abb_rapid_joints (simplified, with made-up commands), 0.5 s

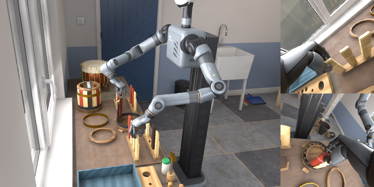R joints 45 32 -52 85 92 -90 -90, 482 -56 225, 0 1 -100, -77 64 1, 5, tips 16 36 123, 25 59 124, 6 57 125, -13 42 57. L joints -17 49 -9 108 31 -44 20, 471 411 184, 1 0 -100, -100 1 -1, 20, tips 17 -28 123, 25 -65 124, 6 -64 124, -13 -40 66. Torso joints 836. Base. Camera 794 1618 980, -24 -89 -40, -97 25 3
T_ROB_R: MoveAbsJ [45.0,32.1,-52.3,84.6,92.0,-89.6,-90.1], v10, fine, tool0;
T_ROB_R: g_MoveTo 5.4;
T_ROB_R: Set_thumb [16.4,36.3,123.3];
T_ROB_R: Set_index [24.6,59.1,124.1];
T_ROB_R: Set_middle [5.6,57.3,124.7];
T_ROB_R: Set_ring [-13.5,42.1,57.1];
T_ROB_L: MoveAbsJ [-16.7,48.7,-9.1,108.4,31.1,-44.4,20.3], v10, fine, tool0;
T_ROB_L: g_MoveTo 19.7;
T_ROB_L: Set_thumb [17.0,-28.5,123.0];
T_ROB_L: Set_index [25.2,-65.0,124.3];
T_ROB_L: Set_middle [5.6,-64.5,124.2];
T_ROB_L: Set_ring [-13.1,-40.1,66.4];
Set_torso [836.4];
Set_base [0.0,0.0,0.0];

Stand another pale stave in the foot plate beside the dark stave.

T_ROB_R: MoveAbsJ [44.9,30.9,-53.0,81.8,91.4,-89.2,-92.0], v30, fine, tool0;
T_ROB_R: g_MoveTo 0.0;
T_ROB_R: Set_thumb [22.4,73.0,104.2];
T_ROB_R: Set_index [23.6,41.5,116.6];
T_ROB_R: Set_middle [5.6,37.7,113.9];
T_ROB_R: Set_ring [-13.2,41.3,57.5];
T_ROB_L: MoveAbsJ [-16.6,48.4,-9.4,107.9,30.7,-44.0,20.2], v10, fine, tool0;
T_ROB_L: g_MoveTo 6.7;
T_ROB_L: Set_thumb [17.0,-34.2,123.4];
T_ROB_L: Set_index [24.8,-57.5,124.3];
T_ROB_L: Set_middle [5.6,-56.9,124.3];
T_ROB_L: Set_ring [-13.3,-40.7,65.7];
